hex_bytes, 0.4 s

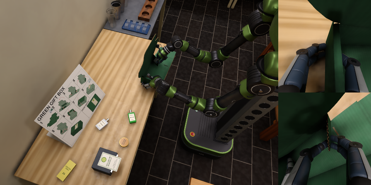R 166 1179 1001, -30 95 11, 79 18 59, 0, tips 0 6 141, 12 21 145, -12 21 145. L 73 1208 822, -62 71 33, 43 -5 90, 6, tips 0 20 145, 12 -4 145, -12 -3 144. Base. Camera 2089, 2 85 52, 100 -3 0

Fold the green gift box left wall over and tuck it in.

800800800800800800FFF8008008008008008008008008008727F379C90C6CD837FFF8007677A78008767BE8008777BF800800800
